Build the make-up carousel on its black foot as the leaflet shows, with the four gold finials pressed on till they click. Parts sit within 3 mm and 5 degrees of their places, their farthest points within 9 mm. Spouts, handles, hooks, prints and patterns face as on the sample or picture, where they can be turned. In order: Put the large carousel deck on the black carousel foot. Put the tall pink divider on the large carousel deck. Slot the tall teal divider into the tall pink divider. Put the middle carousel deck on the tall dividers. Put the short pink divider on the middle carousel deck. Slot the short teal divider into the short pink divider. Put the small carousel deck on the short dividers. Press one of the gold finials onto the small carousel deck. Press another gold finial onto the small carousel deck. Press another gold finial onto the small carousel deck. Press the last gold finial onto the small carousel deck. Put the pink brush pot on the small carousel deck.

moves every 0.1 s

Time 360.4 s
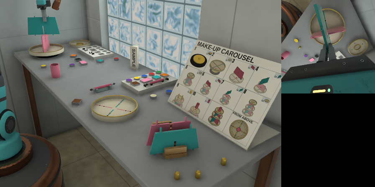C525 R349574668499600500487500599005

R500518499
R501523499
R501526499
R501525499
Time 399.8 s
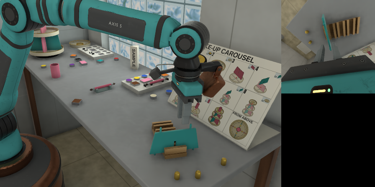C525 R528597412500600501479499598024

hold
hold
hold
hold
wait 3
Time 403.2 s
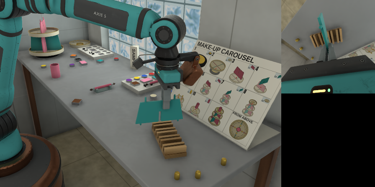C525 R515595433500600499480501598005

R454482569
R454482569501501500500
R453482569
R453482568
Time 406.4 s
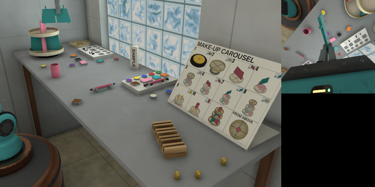C525 R388553612501600500484501599005

R451488570
R451490570
R451491571
R452494570
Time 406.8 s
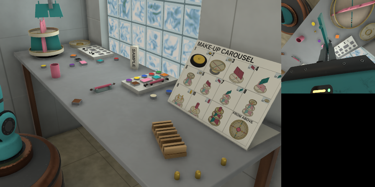C525 R372549635501600500485500599005

R452498570500501501500
R454506567
R458513561
R469520545501501500500
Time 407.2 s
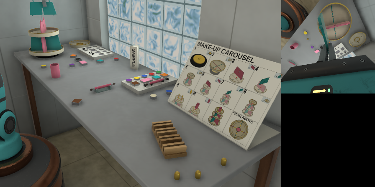C525 R355550658500600499486501599005

R480521529
R491515513
R497507505
hold
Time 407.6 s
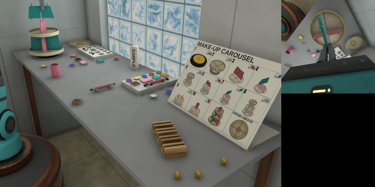C525 R348557668501600500486500599005

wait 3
R501499499
R502499498
hold
hold
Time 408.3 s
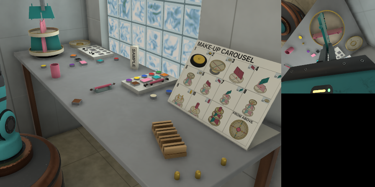C525 R349557668501600500486500599005

hold
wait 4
R500502498500500501500
R500505498
R500507498
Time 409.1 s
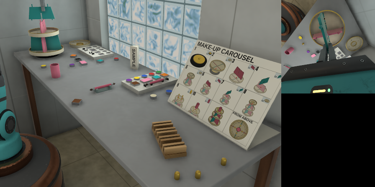C525 R349558668500600500486500599005

R500506498500500501500
R500505498
R500505498
R500507498
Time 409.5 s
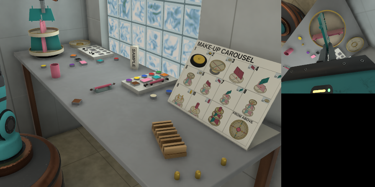C525 R349561668499600500486500599005

R500510498
R500514499
R501518499
R500523499
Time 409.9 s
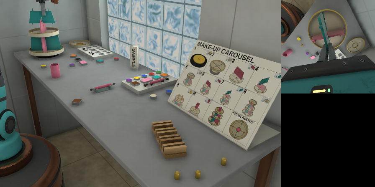C525 R349565668499600500486500599005

R500526499
R500526499
R500525499
R500521499
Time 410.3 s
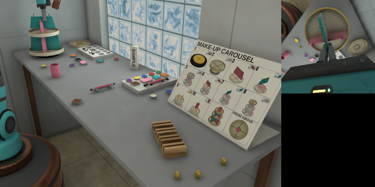C525 R349573668499600500486500599005

R500517498
R500512498
R500509498
R500508499
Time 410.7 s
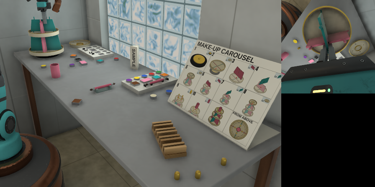C525 R349577668499600500487500599005

R500507499
R500509499
R500510498
hold
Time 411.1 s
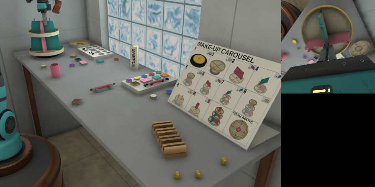C525 R349579668499600500487500599005

R500506498
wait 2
R501502499
R501499499499500501514
R501498499
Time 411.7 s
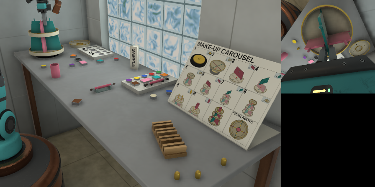C525 R349579668500600500486500599018

hold
hold
R499496498
R500488498
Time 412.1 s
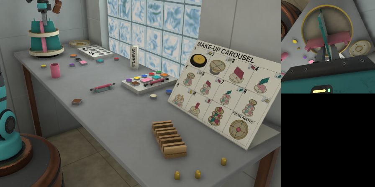C525 R349579668499600500486500599019

R500477498
R501465500500499500500
R503460504500497500500
R509465517500490500500
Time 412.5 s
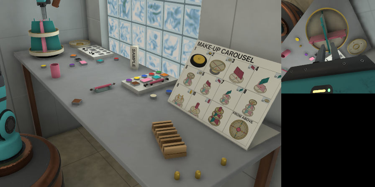C525 R349568669499600500485500599019

R517475531500482500540
R525490546500475500540
R531505554500472500540
R535523552500474500526
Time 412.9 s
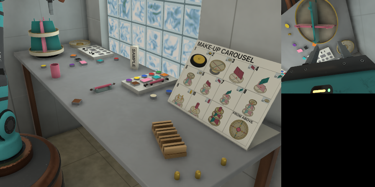C525 R357565684499600499458501591068

R536537547500479500500
R535547543500481500500
R534552542501480500500
R533554543501477500500
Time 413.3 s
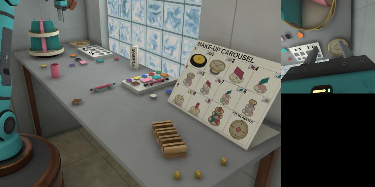C525 R369581700499600499437501578068

R533554543501475500500
R533553544500474500500
R532553544500473500500
R529552541500474500500
